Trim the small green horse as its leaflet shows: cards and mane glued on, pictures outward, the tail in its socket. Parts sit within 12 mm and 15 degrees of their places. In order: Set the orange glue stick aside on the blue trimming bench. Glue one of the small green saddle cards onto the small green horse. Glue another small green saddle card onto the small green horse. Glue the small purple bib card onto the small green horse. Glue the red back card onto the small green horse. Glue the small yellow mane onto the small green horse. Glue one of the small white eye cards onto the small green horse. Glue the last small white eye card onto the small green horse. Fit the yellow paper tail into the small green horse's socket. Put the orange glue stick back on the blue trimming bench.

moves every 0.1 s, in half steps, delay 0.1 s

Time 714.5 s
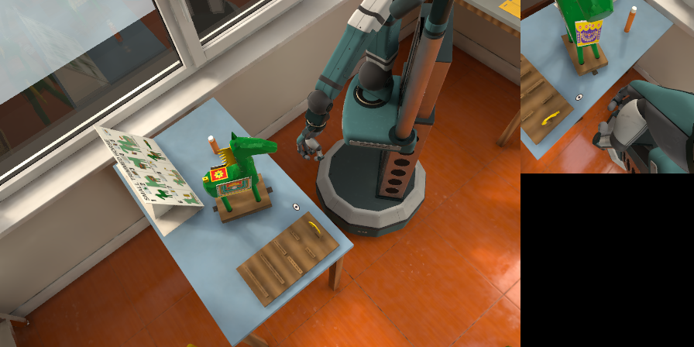C562 R502800414528576441435560547017t517525606i517569607m507544574e560698491

B500500572
B500500575
B500500577
B500500579
B500500581
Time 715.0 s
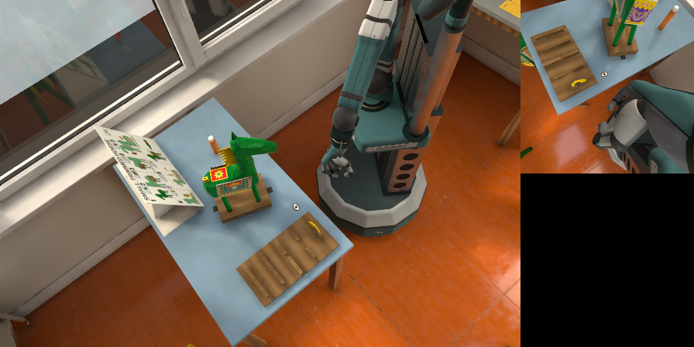C562 R525800396543576451424560526017t517525606i517569607m507544574e559698487

B500500582
B500500583
B500500585
B500500586
B500500586
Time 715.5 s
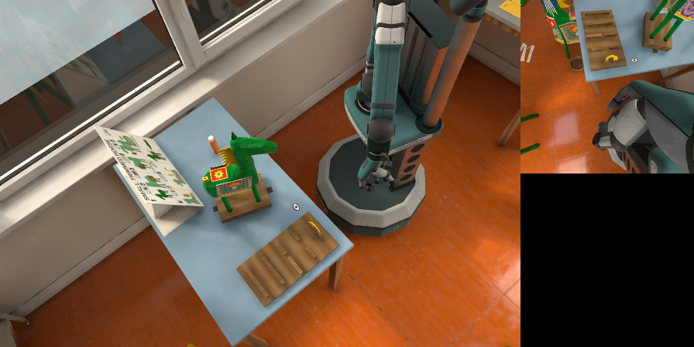C562 R556800386556576467420560501017t517525606i517569607m507544574e560698482

B500500586
B500500587
B500500587
B500500586
B500500585
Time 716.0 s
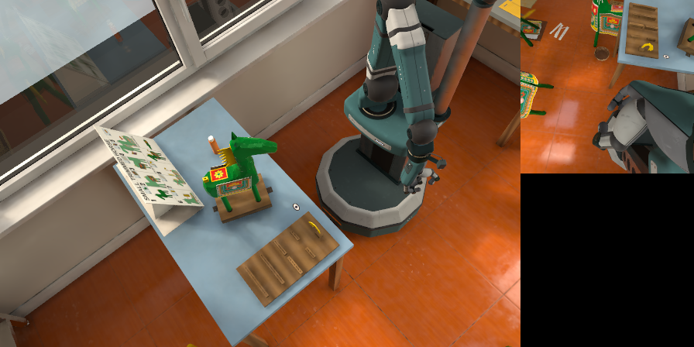C562 R590800385564576487424560475017t517525606i517569607m507544574e562698478

B500500585
B500500584
B500500582
B500500580
B500500578
